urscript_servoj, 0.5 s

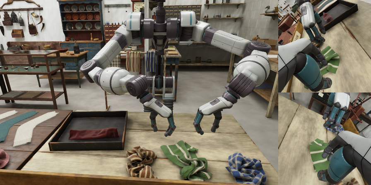R joints 69 30 -65 89 73 -60 -22, 708 24 900, -1 0 -100, 34 94 -1, 40, tips 21 28 153, 30 88 155, 6 88 154. L joints 80 52 -78 86 106 -57 -57, 712 236 920, 1 0 -100, -18 98 0, 41, tips 21 -27 153, 29 -89 155, 6 -88 155. Torso joints 534. Base. Camera 1499 11 1402, -93 -11 -36, -11 99 -2
servoj([1.2061, 0.5170, -1.1387, 1.5583, 1.2660, -1.0423, -0.3775]) # right
rq_move(169) # right
set_thumb([0.021, 0.028, 0.153]) # right
set_index([0.030, 0.088, 0.155]) # right
set_middle([0.006, 0.088, 0.154]) # right
servoj([1.3902, 0.9042, -1.3573, 1.5002, 1.8502, -1.0033, -1.0030]) # left
rq_move(167) # left
set_thumb([0.021, -0.027, 0.153]) # left
set_index([0.029, -0.089, 0.155]) # left
set_middle([0.006, -0.088, 0.155]) # left
set_torso([0.534])
set_base([0.000, 0.000, 0.0000])

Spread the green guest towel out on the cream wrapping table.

servoj([1.2069, 0.5192, -1.1345, 1.5538, 1.2895, -1.0457, -0.4140]) # right
set_thumb([0.021, 0.027, 0.153]) # right
set_middle([0.006, 0.089, 0.155]) # right
servoj([1.3651, 0.8677, -1.3287, 1.4394, 1.9244, -1.0635, -1.1428]) # left
rq_move(168) # left
set_thumb([0.022, -0.027, 0.153]) # left
set_index([0.029, -0.089, 0.154]) # left
set_base([0.000, 0.000, 0.0003])
